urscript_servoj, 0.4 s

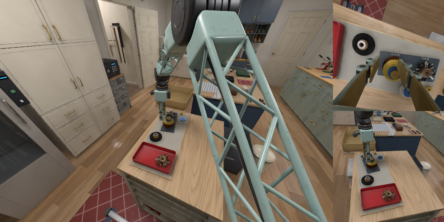R joints -38 43 85 0 52 -63, 714 539 152, -1 0 -100, 98 18 -1, 56. Torso joints 154. Camera 61 242 719, 75 30 -59, 37 -93 0
servoj([-0.6653, 0.7525, 1.4837, 0.0062, 0.9157, -1.0943])
rq_move(174)
set_torso([0.154])

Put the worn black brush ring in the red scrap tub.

servoj([-0.5972, 0.8526, 1.2608, -0.0022, 1.0281, -1.1574])
